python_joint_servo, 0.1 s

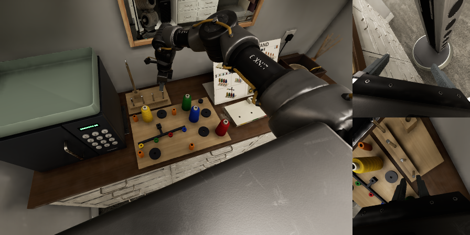R joints 88 9 -120 48 -56 21 -106, 682 -170 1036, 7 15 -99, 89 -46 0, 27. L joints -32 39 -7 124 -72 -20 134, 122 202 910, -9 -66 -75, -57 65 -51, 110. Torso joints 939. Base. Head -22 57. Camera 115 -26 1622, 50 -20 -84, -37 -93 0
right.servo_j([1.540, 0.159, -2.098, 0.841, -0.971, 0.371, -1.850])
right.gripper.move(0.027)
left.servo_j([-0.552, 0.677, -0.130, 2.172, -1.251, -0.350, 2.337])
left.gripper.move(0.110)
torso.move(0.939)
base.move(0.000, 0.000, 0.000)
head.move(-0.383, 0.997)

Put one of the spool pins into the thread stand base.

right.servo_j([1.469, 0.126, -2.109, 0.732, -0.930, 0.377, -1.827])
left.servo_j([-0.554, 0.677, -0.130, 2.172, -1.250, -0.350, 2.336])
head.move(-0.381, 0.997)
